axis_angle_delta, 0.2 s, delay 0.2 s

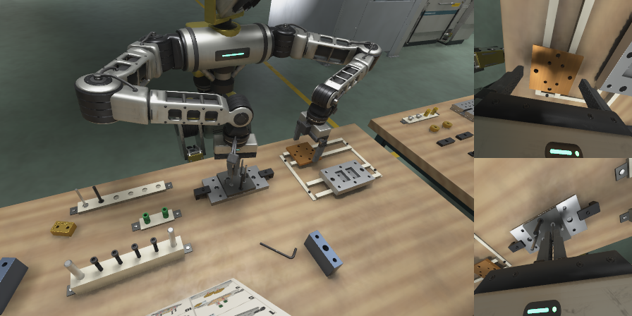R 384 -108 94, 0 0 -100, -28 -96 0, 5. L 338 206 49, 0 0 -100, 100 -3 0, 110. Base. Camera 813 -338 627, -62 35 -70, 42 90 8

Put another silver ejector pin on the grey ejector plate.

right position: 0.0 0.0 -0.2; gripper: 1.5
left position: 0.0 0.0 0.0
base: 0.0 0.0 0.0
